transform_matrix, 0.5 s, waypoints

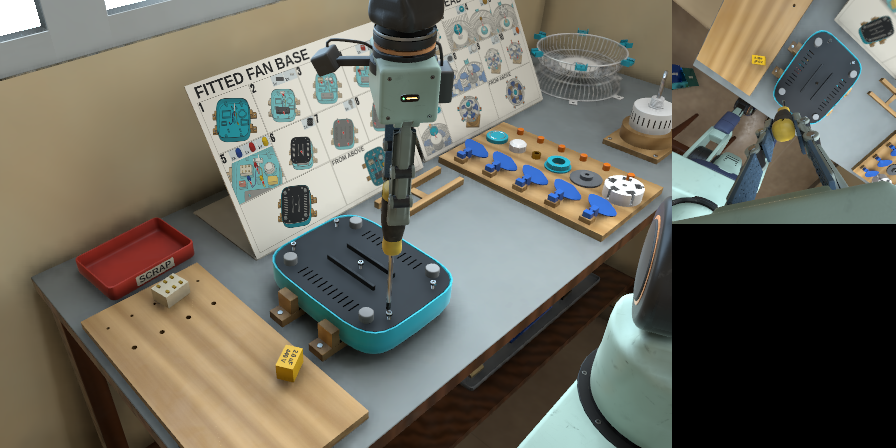R 376 -38 1038, 0 0 -100, 75 -66 1, 31. Base. Camera -25 461 1469, 57 -57 -59, -71 -70 -1
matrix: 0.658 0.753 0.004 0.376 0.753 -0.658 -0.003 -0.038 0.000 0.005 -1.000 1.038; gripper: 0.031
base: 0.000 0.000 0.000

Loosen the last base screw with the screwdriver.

matrix: 0.954 -0.300 0.002 0.374 -0.300 -0.954 -0.004 -0.036 0.003 0.003 -1.000 1.038; gripper: 0.022
